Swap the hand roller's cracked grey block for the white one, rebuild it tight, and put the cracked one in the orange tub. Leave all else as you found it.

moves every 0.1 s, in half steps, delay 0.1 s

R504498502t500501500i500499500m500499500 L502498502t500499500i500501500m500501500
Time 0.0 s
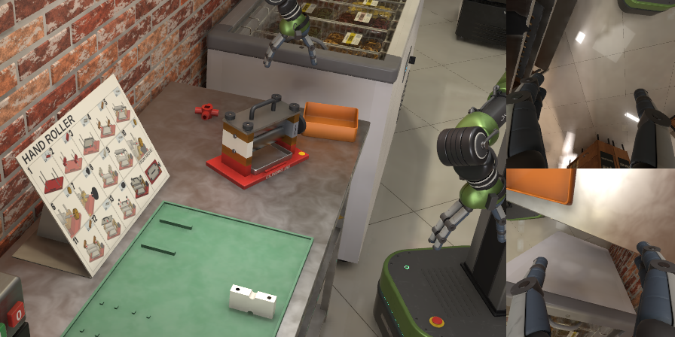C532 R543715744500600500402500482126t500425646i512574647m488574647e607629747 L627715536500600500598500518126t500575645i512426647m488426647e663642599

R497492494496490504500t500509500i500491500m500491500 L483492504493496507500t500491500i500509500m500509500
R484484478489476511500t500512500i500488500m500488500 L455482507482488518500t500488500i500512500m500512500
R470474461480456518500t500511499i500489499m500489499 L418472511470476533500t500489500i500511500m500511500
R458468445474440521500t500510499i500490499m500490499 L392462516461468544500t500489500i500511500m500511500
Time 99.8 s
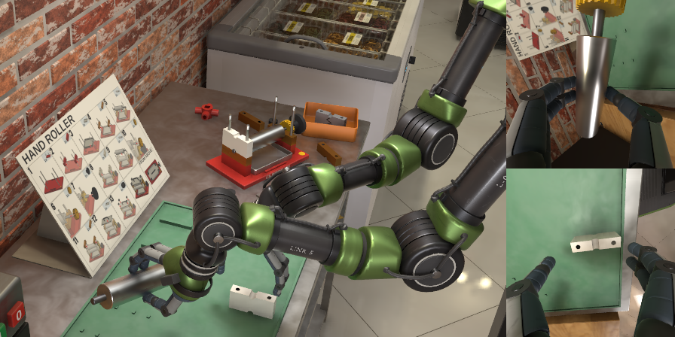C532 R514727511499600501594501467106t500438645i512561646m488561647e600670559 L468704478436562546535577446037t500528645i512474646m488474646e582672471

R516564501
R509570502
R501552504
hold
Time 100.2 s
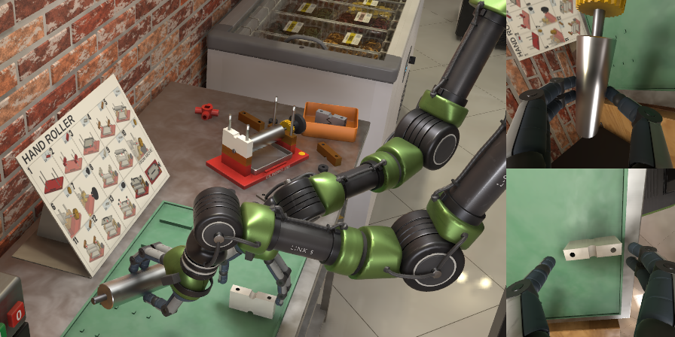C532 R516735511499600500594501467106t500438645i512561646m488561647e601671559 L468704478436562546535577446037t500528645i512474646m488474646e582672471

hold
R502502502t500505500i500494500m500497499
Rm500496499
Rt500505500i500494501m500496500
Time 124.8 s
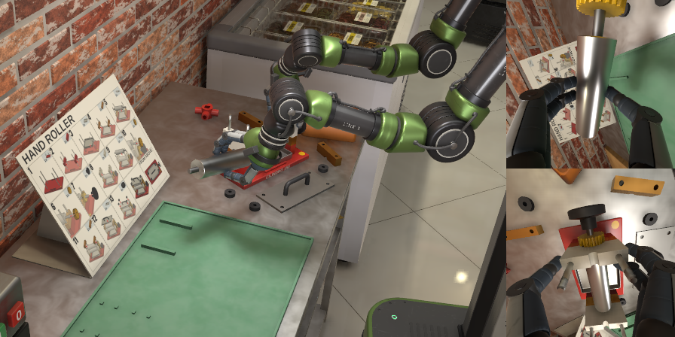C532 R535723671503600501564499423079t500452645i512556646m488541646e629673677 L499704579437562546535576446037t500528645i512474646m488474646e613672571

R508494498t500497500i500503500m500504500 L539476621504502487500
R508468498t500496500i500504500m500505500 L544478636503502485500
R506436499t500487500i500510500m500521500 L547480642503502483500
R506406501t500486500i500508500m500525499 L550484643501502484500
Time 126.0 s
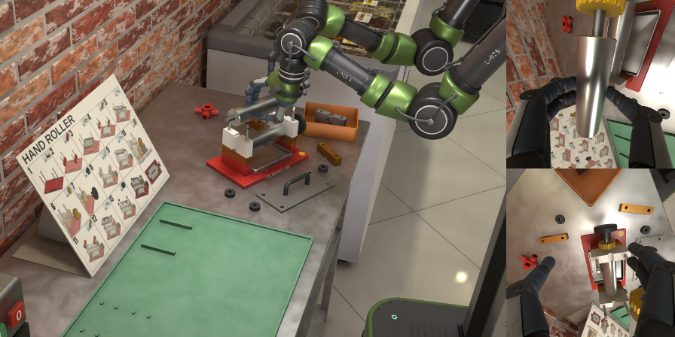C532 R536706687503600501564499423107t500438645i512561646m488562647e629673680 L518700641453576546552565445037t500528645i512474646m488474646e612670591

R485578613 L534510593494500491500
R463588593501500504500 L523512557
R443594572501498504500 L511510526
R421596544
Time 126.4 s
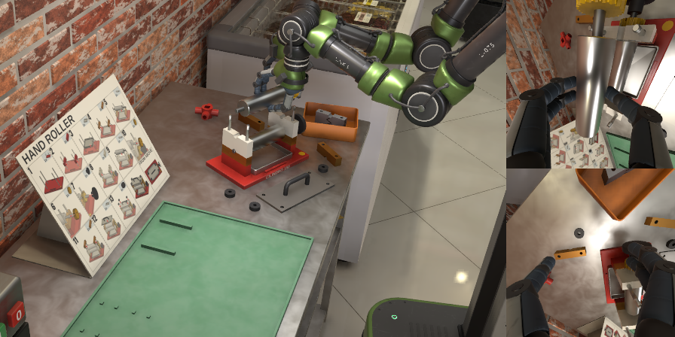C532 R534716703502600500565498424106t500438645i512561646m488561647e630674686 L523702655457579543555561443037t500528645i512474646m488474646e610668598

R411592523 L502502500
R412580509
R425562500501500504500 L504498497
R449540498 L504496497500500500500
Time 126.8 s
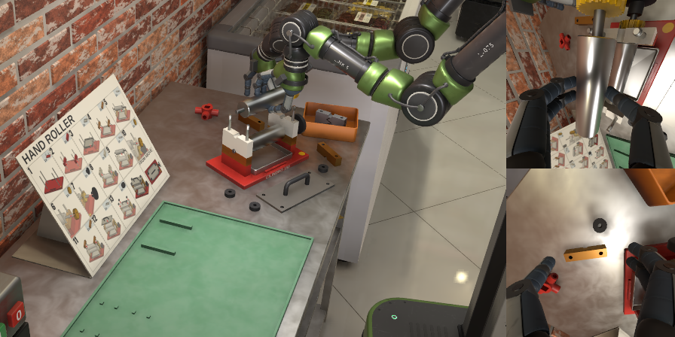C532 R520732709502600500565499424106t500438645i512561646m488561646e619669688 L523703656457579543555561443037t500528645i512474646m488474646e610667599

R473522495
hold
R500504498
hold
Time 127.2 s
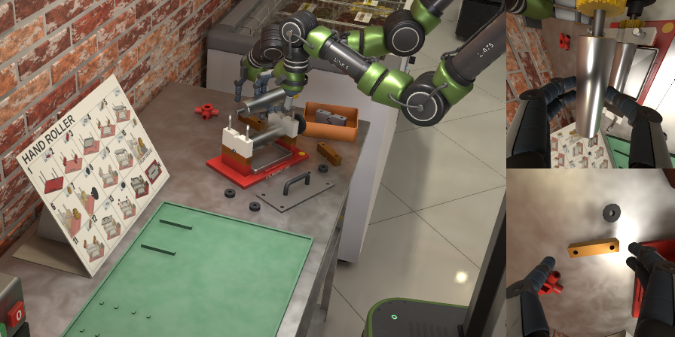C532 R515736709501600500565500424106t500438645i512561646m488561646e612665688 L523704656458580543555561443037t500528645i512474646m488474646e610667599

hold
hold
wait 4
R504496497
R503496495 L505496495
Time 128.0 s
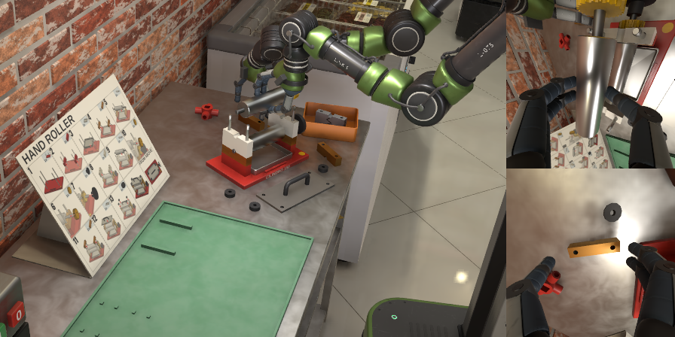C532 R515737709500600500565500424106t500438645i512561646m488561646e612665688 L523704656458580543555561443037t500528645i512474646m488474646e610667599

hold
hold
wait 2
L502496498
L502500498500502500500
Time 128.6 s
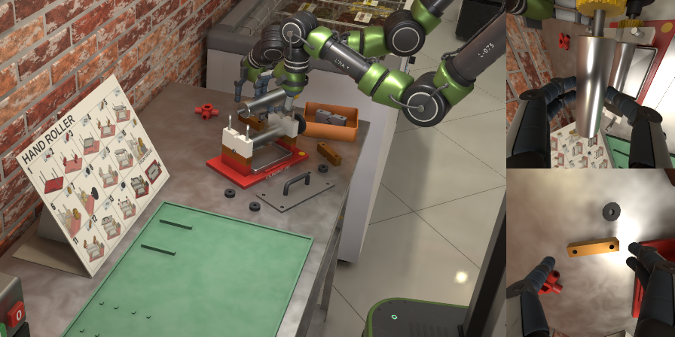C532 R515737708500600500565500424106t500438645i512561646m488561646e612665688 L523704655458580543555561443037t500528645i512474646m488474646e610668599

L500504498
L502508498
L502508498
L504510497
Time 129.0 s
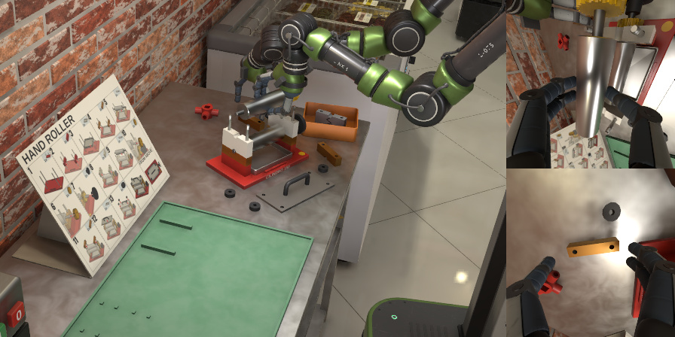C532 R515737708500600500565500424106t500438645i512561646m488561646e612665688 L523705655458580544555561443037t500528645i512474646m488474646e610667599

L504510497
L504512497
L504510497
L504510497
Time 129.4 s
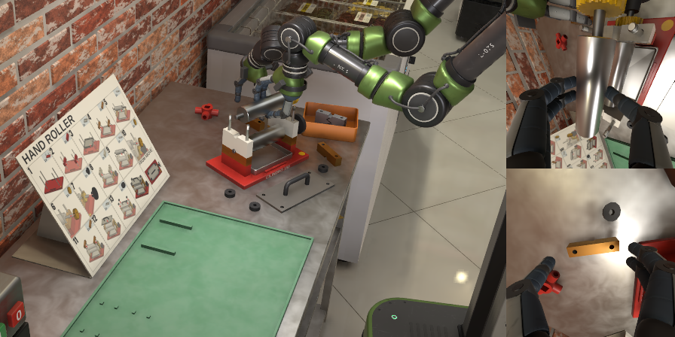C532 R515737708500600500565500424106t500438645i512561646m488561646e612665688 L523707655458580544555560442037t500528645i512474646m488474646e610668598

L504510497
L504510497
L504512497
L504512497
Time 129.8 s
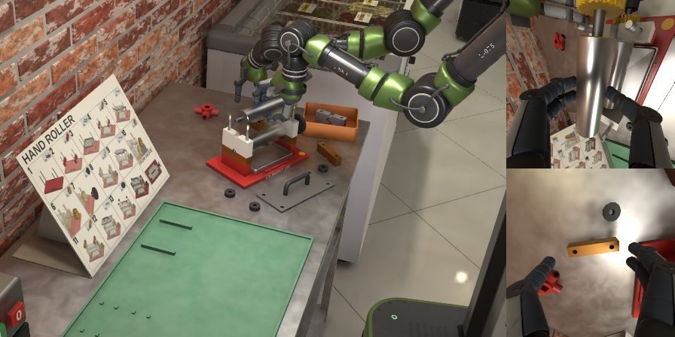C532 R515737708500600500565500424106t500438645i512561646m488561646e612665688 L523710655458580544555560442037t500528645i512474646m488474646e611668598

L504512497
L502510500
L502510500
L502510500
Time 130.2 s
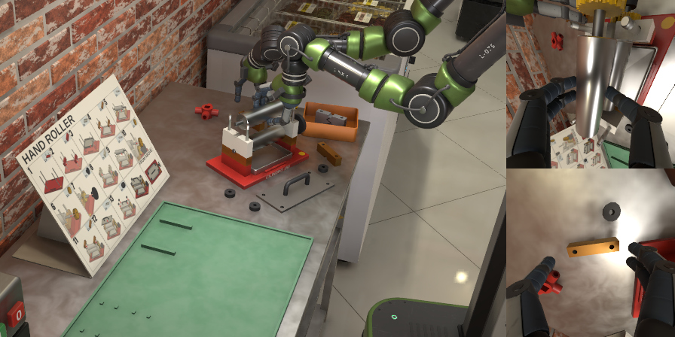C532 R515737708500600500565500424106t500438645i512561646m488561646e612665688 L523712655458580544555560442037t500528645i512474646m488474646e611668598

L504510497
L504510497
L504510497
L504510497
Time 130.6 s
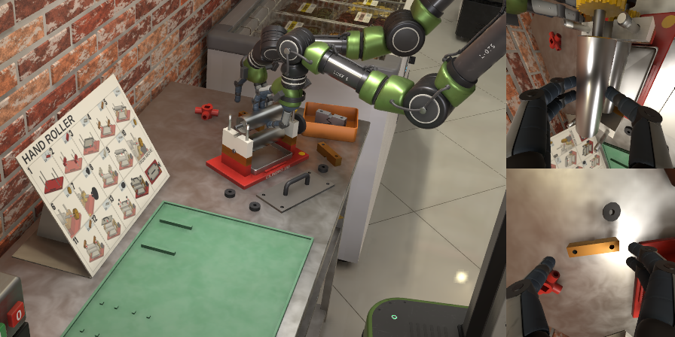C532 R515737708500600500565500424106t500438645i512561646m488561646e612665688 L523714655458580544555560442037t500528645i512474646m488474646e611668598

L504510497
L504510497
L504510497
L504510497
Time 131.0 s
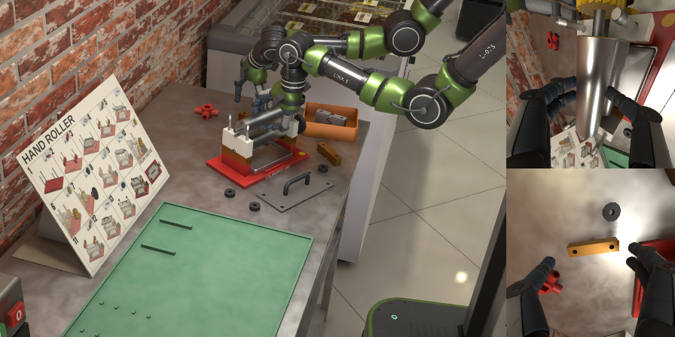C532 R515737708500600500565500424106t500438645i512561646m488561646e612665688 L523717655458580544555560442037t500528645i512474646m488474646e611668598

L502510498
L502510498
L502508500
hold
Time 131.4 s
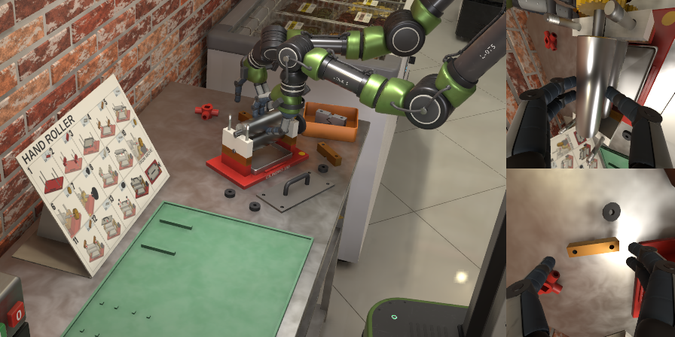C532 R515737708500600500565500424106t500438645i512561646m488561646e612665688 L523719655458580544555560442037t500528645i512474646m488474646e612668598

hold
L504496497
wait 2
R505514495500498500500
R507534495 Lt500464483
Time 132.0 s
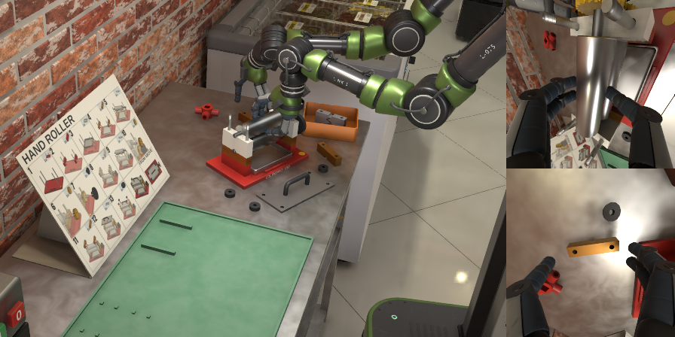C532 R515737708500600500565500424106t500438645i512561646m488561646e612665688 L523720655458580544555561443037t500528645i512474646m488474646e612668598

R505550495498498502500
R502552500
R500538502
hold
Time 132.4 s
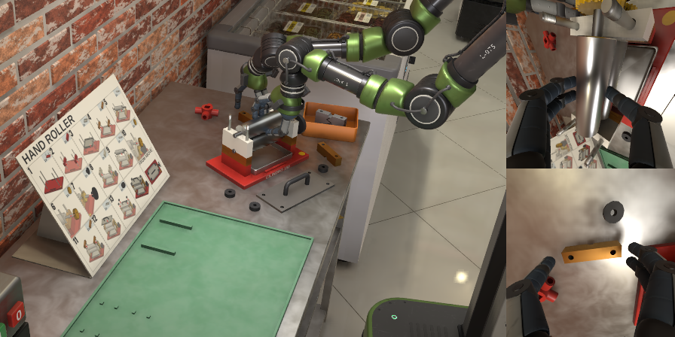C532 R515743708500600500566500425106t500438645i512561646m488561646e611664688 L523720655458580544555560443037t500528645i512474646m488474646e612668598

hold
Rt500505500i500494500m500495500
hold
Rt500505500i500494500m500495500
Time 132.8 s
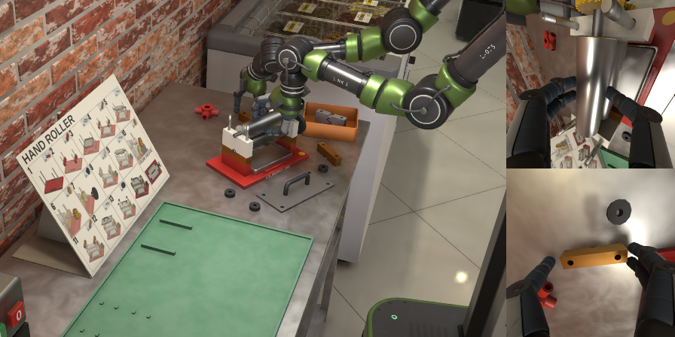C532 R515746708499600499566500425104t500439645i512560646m488560646e610663689 L523720655458580544555560443037t500528645i512474646m488474646e612668598

R502498498t500506500i500494500m500495500
Rt500506500i500499500m500494500
Rt500506500i500500501m500494500
Rt500506500m500499500
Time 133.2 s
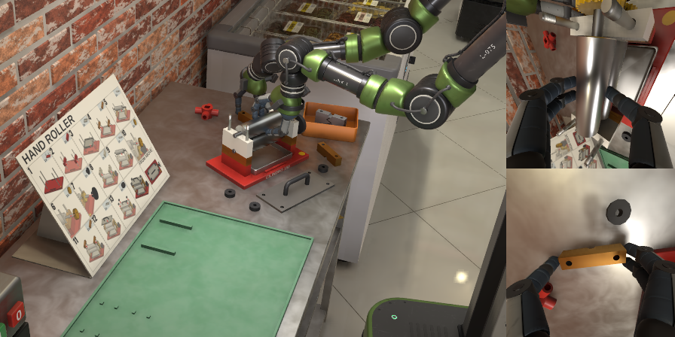C532 R515746708499600499566500425091t500446645i512555646m488554646e610663689 L523720655458580544555560443037t500528645i512474646m488474646e612668598

Rt500506500
Ri500495501m500495501
Rt500513500i500487501m500488501
Rt500522498i500480500m500481500
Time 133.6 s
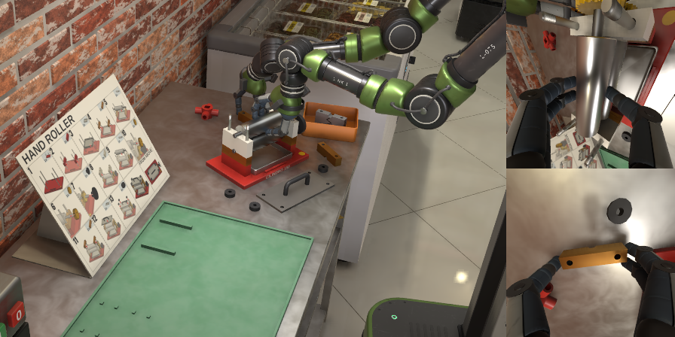C532 R515746708499600499566500425087t500450645i512556647m488553646e609663689 L523720655458580544555560443037t500528645i512474646m488474646e612668598

Rt500523498i500479500
Rt500525497i500473499m500489499
Rt500525496i500468498m500495499
R504498499t500525496i500467498
Rm500498500
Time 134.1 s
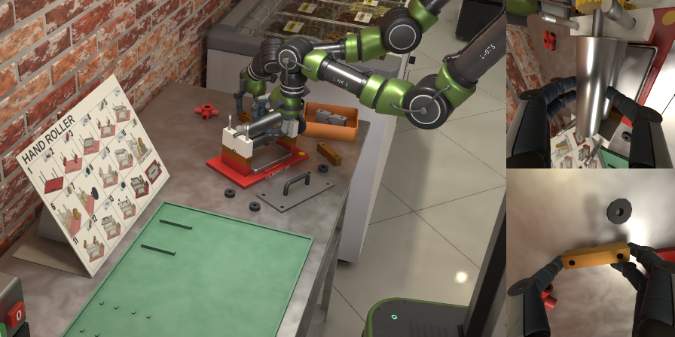C532 R515746708499600499566500425074t500455645i512558646m488536646e609663689 L523720655458580544555560443037t500528645i512474646m488474646e612668598

hold
Rt500523497i500468499
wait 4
L504496499
hold
L504500499
L504504499t500472489i500522493m500521494
L504504499t500490497i500508498m500507498
Lt500501500i500499500m500499500
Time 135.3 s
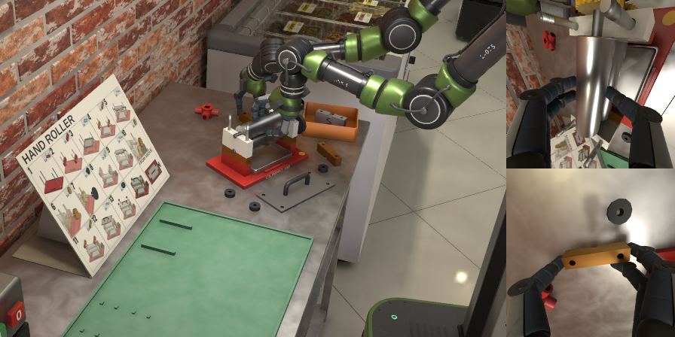C532 R515746708499600499566500425074t500456645i512558646m488537646e609663689 L523721656458580544555561443037t500528645i512474646m488474646e612668598

Lt500502500i500498500m500498500
Rt500524496i500467498 Lt500503500i500497500m500497500
Lt500504500i500497500m500497500
Lt500510500i500489500m500490500
Lt500508500i500491500
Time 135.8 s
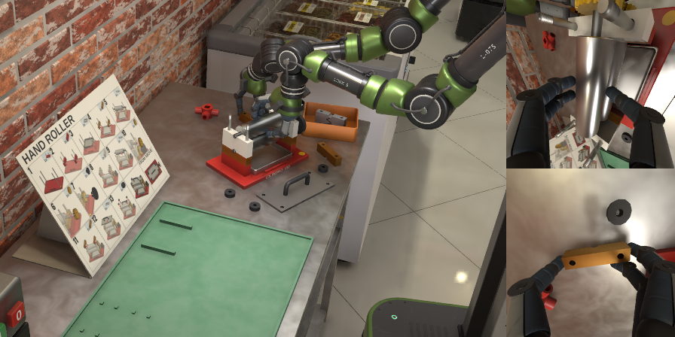C532 R515746708499600499566500425074t500456645i512558646m488537646e609663689 L523721656458580544555561443045t500532645i512470647m488470646e612668598

hold
hold
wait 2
L502492498
L502470500
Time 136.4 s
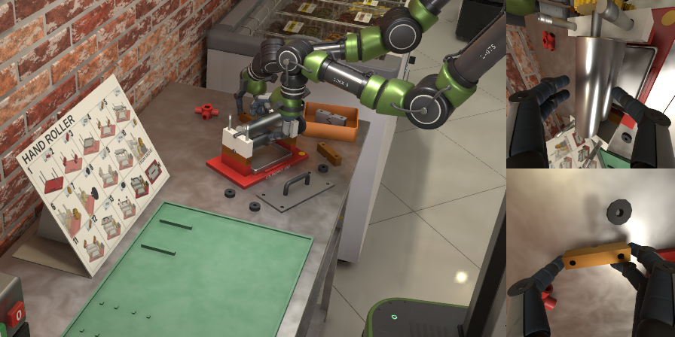C532 R515746708499600499566500425074t500456645i512558646m488537646e609663689 L523721656458580544555561442061t500540645i512461647m488461646e612669598

L502444500t500496500i500504500m500504500
L502420500t500488500i500512500m500512500
L504410497502496500500t500488500i500512500m500512500
L510420490506476497500t500501500i500512500m500512500
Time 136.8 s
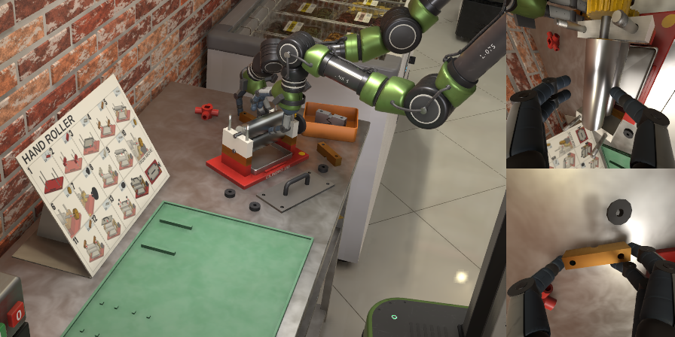C532 R515746708499600499566500425074t500456645i512558646m488537646e609663689 L523715656458580544555561443054t500536645i512465647m488465646e611668598

L519438480513450493500t500496499i500504499m500504499
L529472468519428490500t500492499i500505499m500504499
R502492498 L535498461522416490500t500496500i500503500m500503500
R501466496 L538518454524412489500t500497501
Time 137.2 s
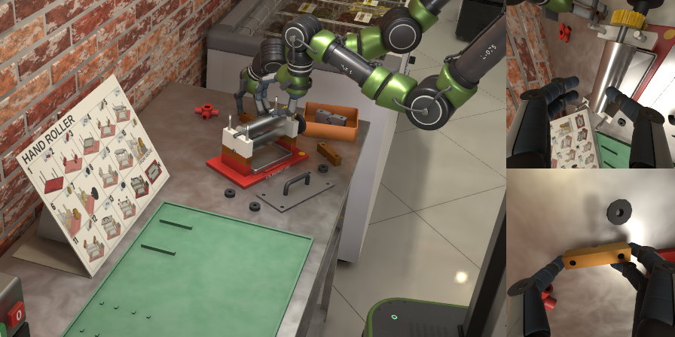C532 R515746708500600499566500425074t500456645i512558646m488537646e609663689 L524705654453579540563561453039t500531645i512475646m488475646e613669597

R502432489 L540528452524410489500t500496500i500503500m500503500
R497394474t500523497i500468499 L540530452524410487500t500481494i500513496m500513496
R498372456 L540532454524410487500t500497500i500502500m500502500
R493366432 L538530454524410487500t500504501i500496501m500497501
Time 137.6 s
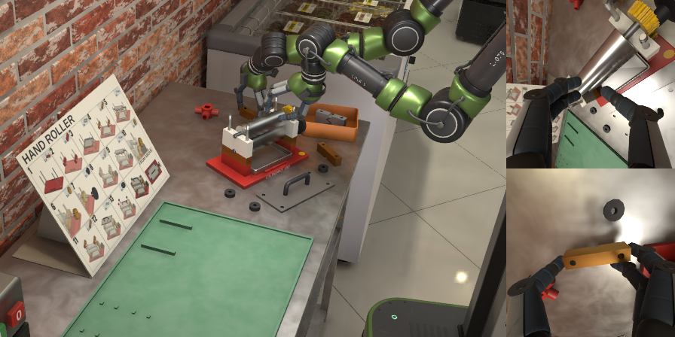C532 R515739707499600500566500425074t500456645i512559646m488536646e612665688 L530708646442578523580560500022t500520644i512481646m488481645e622674592

R492370414500498498500 L538532454524410489500t500508503i500493502
R486380397 L536532454524410489500m500496501
R484390385 L536530454524410489500
R484404375 L534530457524410487500
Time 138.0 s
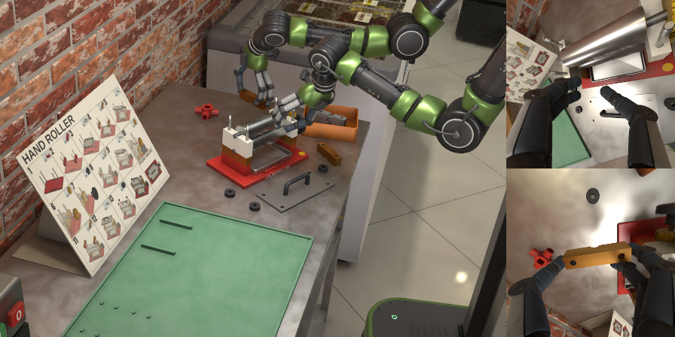C532 R513720696499600500566500425074t500457645i512559646m488536646e612665684 L535713639440580504573553544028t500523645i512478646m488478646e629677587

R485416367 L534528457524410487500
R482424363 L534530457524410487500
R483432359 L534530457524410489500
R483434359 L534530455524408489500
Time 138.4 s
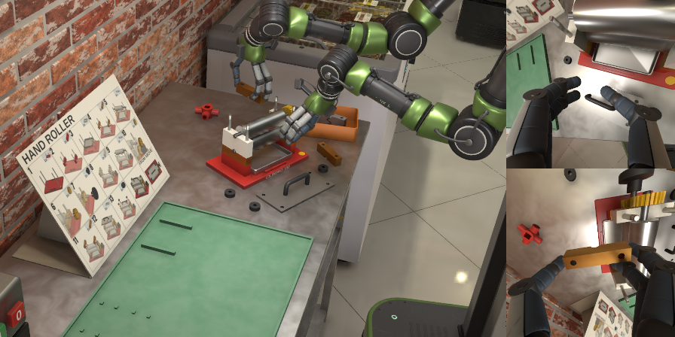C532 R511708679500600500567500425074t500457645i512559646m488536647e608661676 L539717633446584489550542575028t500523645i512478646m488478646e635678583

R483436357 L534530455522408490500
R483448357500498500500 L532528455522408490500
R482468365 L533528457524410489500
R488502394 L533528457524410489500
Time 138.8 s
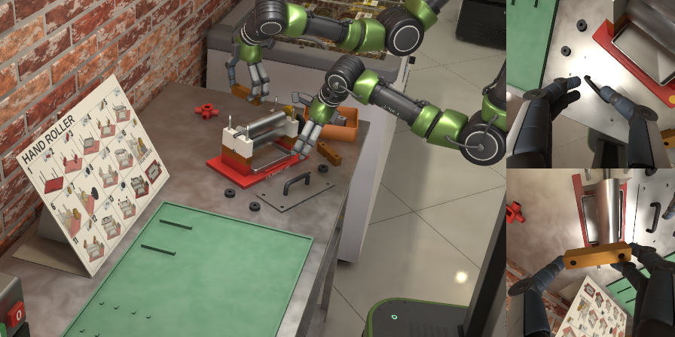C532 R507698655500600500567500425074t500457645i512559646m488536647e602655666 L545723625462589476505528596028t500523645i512478646m488478646e641679580

R493530432 L532528455524410489500
R498538468 L532530455522410490500
R502528487 L531528457522412490500
R502514498 L528524464519422490500
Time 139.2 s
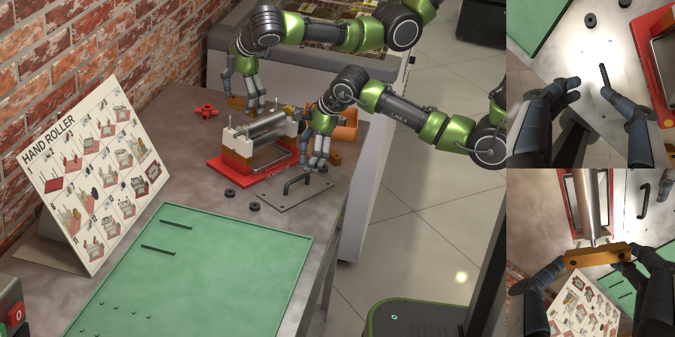C532 R505700641500600500567500426074t500457645i512559646m488536647e598649660 L550727618480594474461517591028t500523645i512478646m488478646e645680578

L523518471515438493500
R502502502 L515512481509460496500
L510506490506478499500
hold
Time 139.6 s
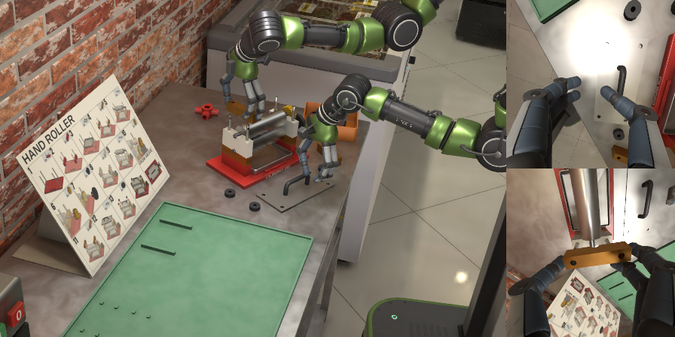C532 R505702641500600500567500426074t500457645i512559646m488536647e598649659 L553731613493597477432512572028t500523645i512478646m488478646e648680576

Ri500466499m500497499
hold
hold
hold
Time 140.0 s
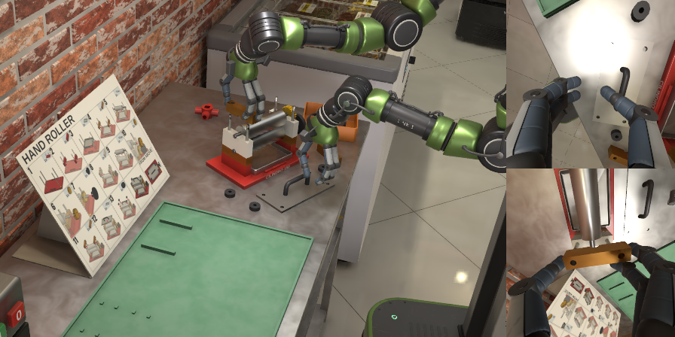C532 R505703641500600500567500426073t500457645i512559646m488535646e598649659 L554731612494597478429511570028t500523645i512478646m488478646e648680576

hold
hold
R503496504 L500500502
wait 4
R502498502500502500500
R498500502500504500500
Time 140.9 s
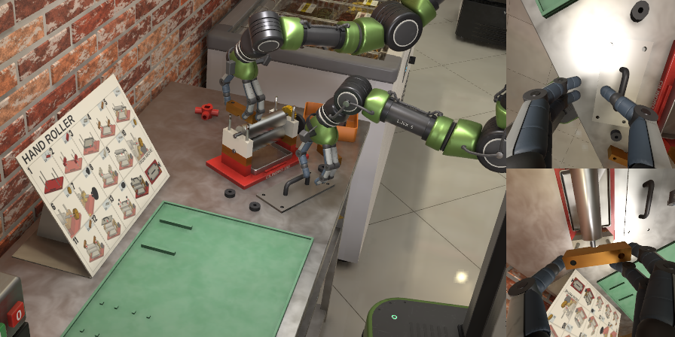C532 R505703641500600500567500426073t500457645i512559646m488535646e598649660 L554731613494597478429511570028t500523645i512478646m488478646e648680576

R495502505500508500500
R493504505
R496506503
R500510502
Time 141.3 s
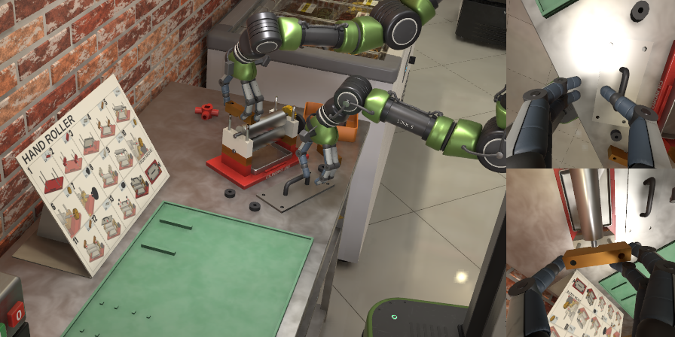C532 R504704642500600500565500424073t500457645i512559646m488535646e597648659 L554731613494597478429511570028t500523645i512478646m488478646e648680576

R502510502
R502510502
R502510502
R502512502
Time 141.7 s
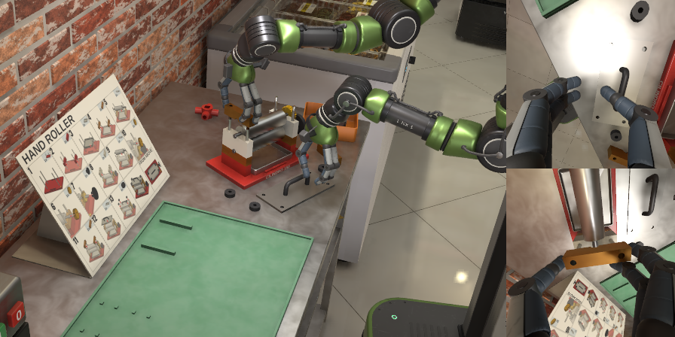C532 R504706642500600500564500423073t500457645i512559646m488535646e597647659 L554731613494597478429511570028t500523645i512478646m488478646e648680576

R502512502
R502512502
R504510501
R504510501
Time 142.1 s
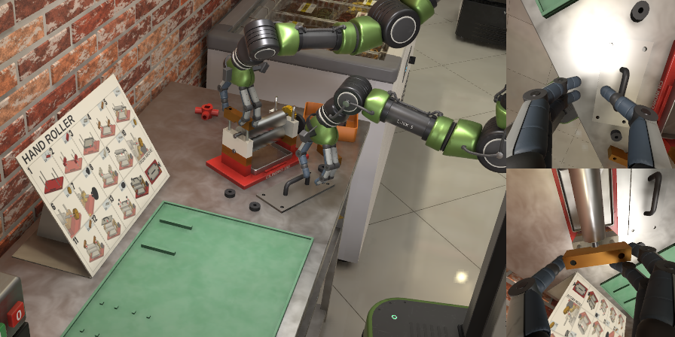C532 R504708642500600500564500423073t500457645i512559646m488535646e596647659 L554731613494597478429511570028t500523645i512478646m488478646e648680576

R504510501
R504514501
R502496502
hold
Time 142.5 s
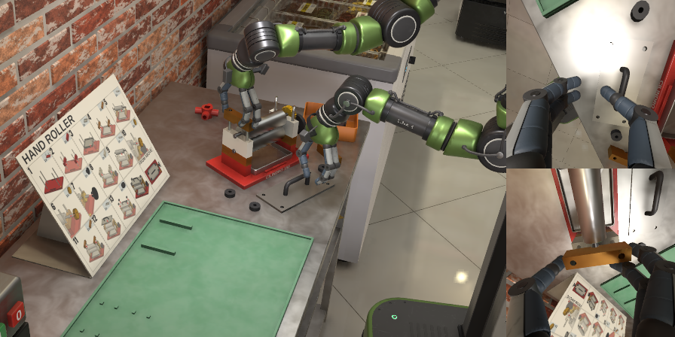C532 R504709642500600500564500423073t500457645i512559646m488535646e596647659 L554731613494597478429511570028t500523645i512478646m488478646e648680576

hold
R502494502
Ri500467500m500499500
hold
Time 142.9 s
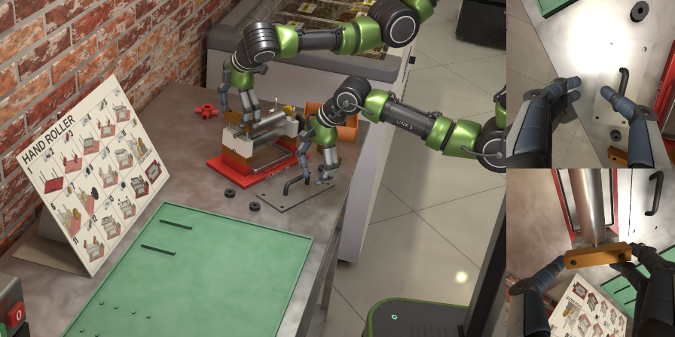C532 R504709642500600500564500423073t500457645i512559646m488535646e596647659 L553732613494597478429511570028t500523645i512478646m488478646e648680576

Ri500465499
R502500502498500500500i500463499
R500502500
R502502500i500465499
